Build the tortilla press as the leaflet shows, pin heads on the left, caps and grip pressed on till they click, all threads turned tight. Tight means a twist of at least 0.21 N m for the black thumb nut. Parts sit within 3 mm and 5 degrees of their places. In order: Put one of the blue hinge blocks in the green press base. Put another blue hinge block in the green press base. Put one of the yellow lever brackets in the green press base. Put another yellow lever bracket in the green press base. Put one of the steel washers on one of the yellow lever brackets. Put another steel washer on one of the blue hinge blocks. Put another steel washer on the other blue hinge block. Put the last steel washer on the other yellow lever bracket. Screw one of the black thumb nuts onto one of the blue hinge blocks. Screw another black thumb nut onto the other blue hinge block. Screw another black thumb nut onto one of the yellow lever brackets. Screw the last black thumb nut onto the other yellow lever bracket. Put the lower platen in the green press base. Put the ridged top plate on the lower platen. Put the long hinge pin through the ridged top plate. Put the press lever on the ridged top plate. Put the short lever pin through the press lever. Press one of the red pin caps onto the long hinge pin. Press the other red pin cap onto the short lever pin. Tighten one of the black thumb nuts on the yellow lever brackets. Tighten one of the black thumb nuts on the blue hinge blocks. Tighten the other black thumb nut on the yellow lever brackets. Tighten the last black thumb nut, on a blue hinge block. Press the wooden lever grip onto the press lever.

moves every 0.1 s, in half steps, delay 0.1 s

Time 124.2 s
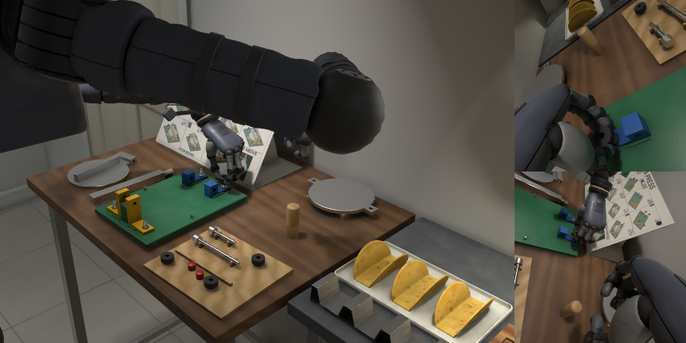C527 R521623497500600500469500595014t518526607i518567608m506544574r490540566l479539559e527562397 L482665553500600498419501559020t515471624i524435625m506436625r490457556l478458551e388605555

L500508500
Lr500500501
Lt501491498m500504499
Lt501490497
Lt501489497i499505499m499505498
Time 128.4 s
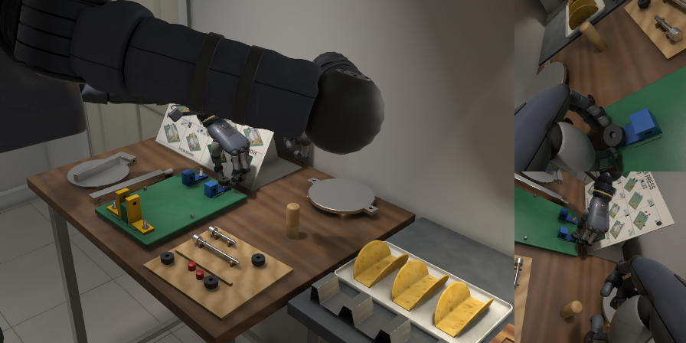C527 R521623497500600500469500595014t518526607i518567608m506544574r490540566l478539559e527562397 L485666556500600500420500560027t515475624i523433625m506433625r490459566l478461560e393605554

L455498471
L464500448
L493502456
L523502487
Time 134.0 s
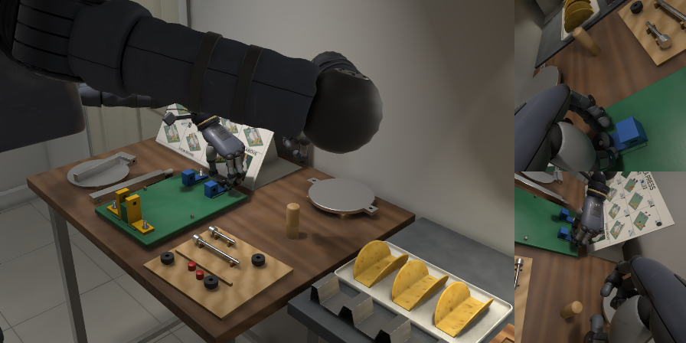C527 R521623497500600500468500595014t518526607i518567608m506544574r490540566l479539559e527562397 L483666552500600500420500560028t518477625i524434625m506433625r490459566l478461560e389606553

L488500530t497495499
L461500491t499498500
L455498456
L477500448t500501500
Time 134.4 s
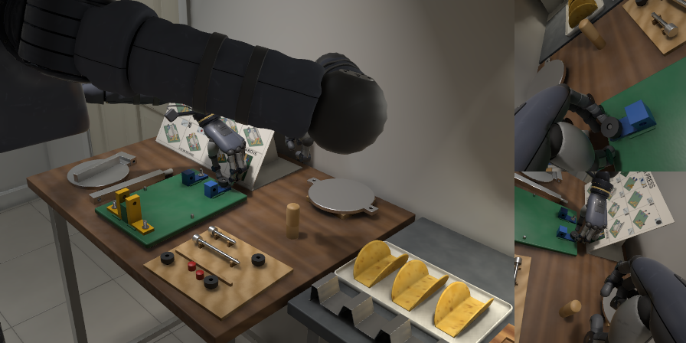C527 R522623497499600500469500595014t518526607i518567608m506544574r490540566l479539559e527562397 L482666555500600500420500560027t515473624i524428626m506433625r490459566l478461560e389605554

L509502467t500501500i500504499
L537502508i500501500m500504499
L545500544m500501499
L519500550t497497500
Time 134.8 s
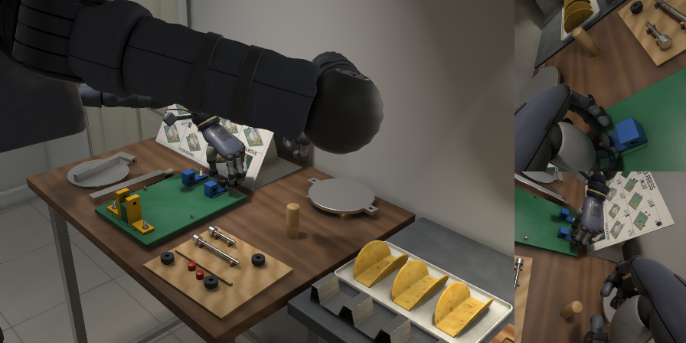C527 R521623497500600500469500595014t518526607i518567608m506544574r490540566l479539559e527562397 L484666552499600500420500560030t519478625i524433625m506433625r490459566l478461560e389606553

L488500530t497494499m500499500
L461500490t499498500
L455498456
L479500449
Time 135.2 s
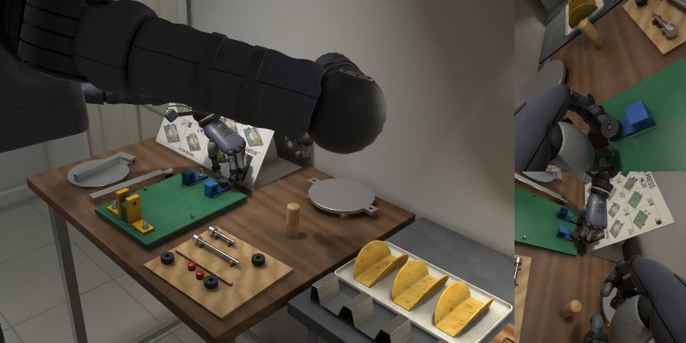C527 R522623497499600500469500595014t518526607i518567608m506544574r490540566l478539559e527562397 L482666555500600500420500560027t515473624i524429626m506433625r490459566l478461560e389605554

L511502468i500504499
L537502508t501500500i500501500m500504499
L542500545
L519498550t496497499m500501500
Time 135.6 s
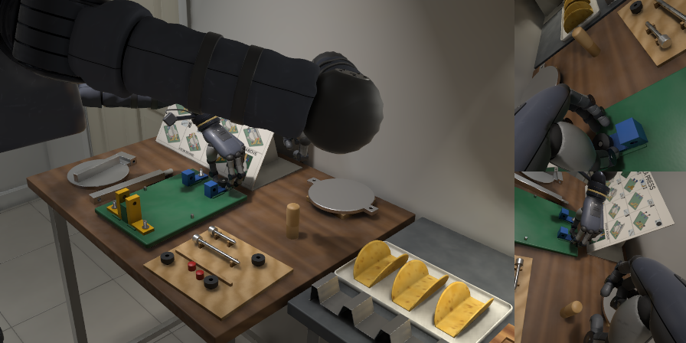C527 R521623497500600500469500595014t518526607i518567608m506544574r490540566l478539559e527562397 L483667552499600500420500560030t520478625i524433625m506433625r490459566l478461560e390607553

L489500532t494494499
L463502492t499498500
L457498457
L479500449t501500500e472506497
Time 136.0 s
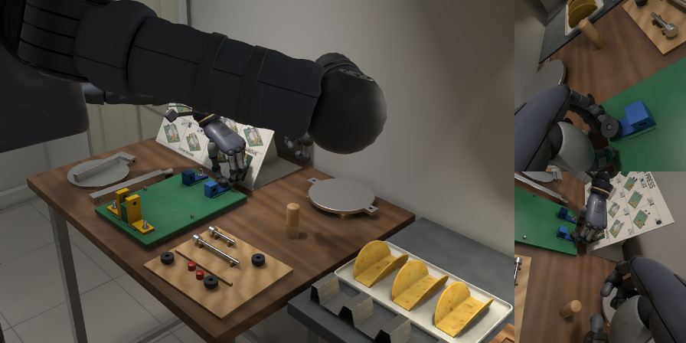C527 R522623497499600500469500595014t518526607i518567608m506544574r490540566l479539559e527562397 L482666555500600500420500560027t514473625i524428626m506433625r490459566l478461560e390605554

L509502467i500504499
L535500509i500501500
L542500539500494500500
L516500528500468500500t497497499i500499500
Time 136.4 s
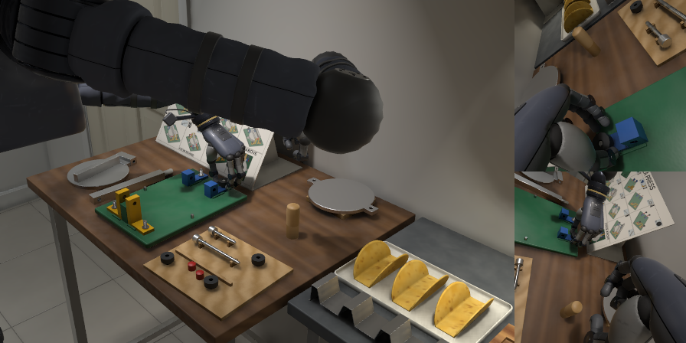C527 R521623497500600500469500595014t518526607i518567608m506544574r490540566l479539559e527562397 L483667552500600500420500559029t518478625i524434625m506433625r490459566l478461560e389606553

L485500499500440500500t496494499
L474500489501426498500
L485496493501428496500t500497500
L497498497501452498500t501498500
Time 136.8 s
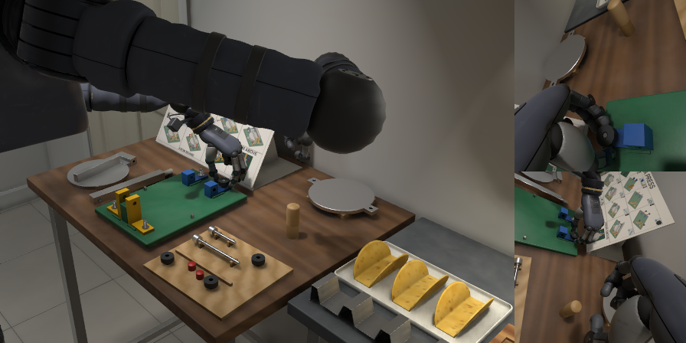C527 R521623497499600500469500595014t518526607i518567608m506544574r490540566l479539559e527562397 L482667554500600500402500521025t514473624i524433625m506433625r490459566l478461560e382608551

Lt501500500
Lt501501500
Lt501501500
Lt501499500i500504500m500504500
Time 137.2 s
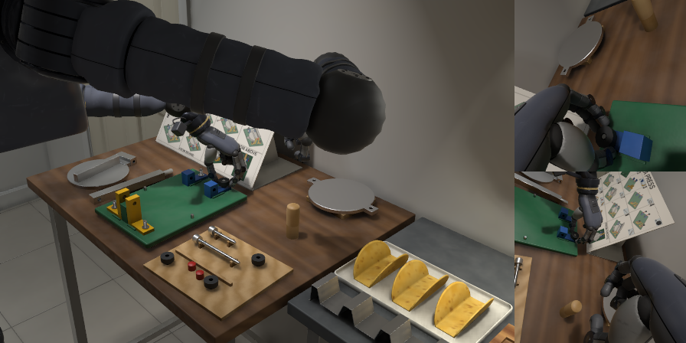C527 R522623497499600500469500595014t518526607i518567608m506544574r490540566l479539559e527562397 L482667553500600500400500506026t514474625i524433625m506433625r490459566l478461560e380611548

L498498499i500505500m500505500
Li500505500m500505500
Li500501500m500505500
Li500502500m500501500
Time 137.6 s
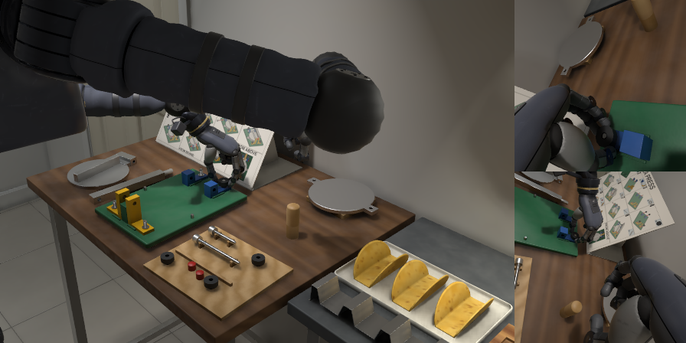C527 R521623497500600500469500595014t518526607i518567608m506544574r490540566l479539559e527562397 L482667553500600500400500507022t515474625i524436626m506438626r490459566l478461560e380611548

Lt501487497i499507498m500505498r500500499l501500499
Lt502477493i498511497m500508496r500500497l501500497
Lt502476492i498511496m500509495
L500500500500504500500i498512496m499510496r500500497
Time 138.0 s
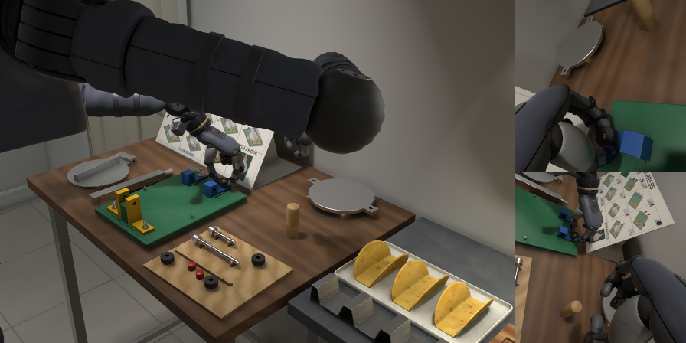C527 R521623497500600500469500595014t518526607i518567608m506544574r490540566l479539559e527562397 L482667553500600500400500507018t515471624i524437626m506439625r490459564l479460558e380611548

L501500498500532500500t503478493i498513496m499510496r500500497l500500498
L501500498499562502500l500500498e529472535
L502500501499584502500r500500497l500500498
L501500498498594499500t500478493r500500497l500499498
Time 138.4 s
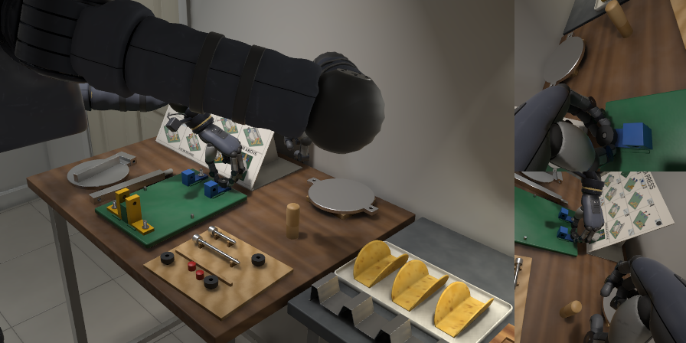C527 R521623497500600500469500595014t518526607i518567608m506544574r490540566l479539559e527562397 L482667554499600500407499536017t517471624i524436626m506441625r490460561l479460555e383608552

L501500498498596499500t499475491i498515495m500509496l500499498
L499500497500590500500t498472489i498517493m500510495r500499498l500499498
L499500497500576500500t498470488i498519493m500511495r499499498l500499498
L498498499500560500500
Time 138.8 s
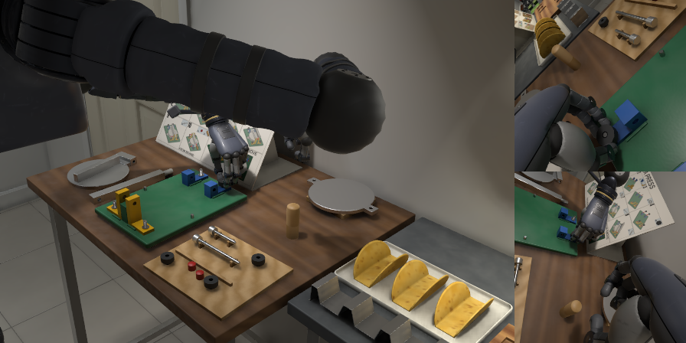C527 R522623497499600500469500595014t518526607i518567608m506544574r490540566l479539559e527562397 L483667553500600500449500586017t519471624i524436626m506442624r491459558l479459553e398601556

L496498499500536500500t496470488r499499499
Lm500509495l500499499
hold
Lt494470488r500498499
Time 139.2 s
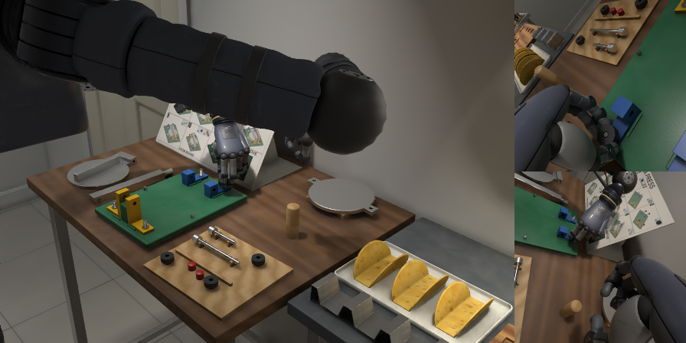C527 R522623497499600500469500595014t518526607i518567608m506544574r490540566l478539559e527562397 L483667553500600499468501595016t520471624i525435626m506443624r490458557l478458551e407598555

L498498499500500500500
hold
Lt493470487m499508496
hold
L498498499500500500500
hold
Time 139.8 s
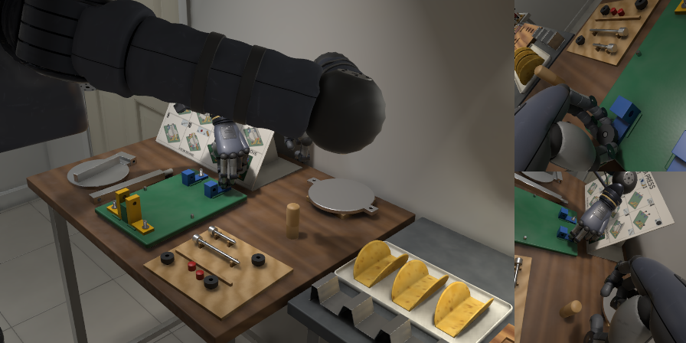C527 R521623497499600500469500595014t518526607i518567608m506544574r490540566l478539559e527562397 L483667553499600499468501595016t519470624i526436626m505442624r490457556l478458551e407598555

Lt493471488m501510495
hold
Lt495473489i495518493
L498498499500496500500t496486496i497509498m500505498
L498498499503490499500t500499500i501500500m499500500
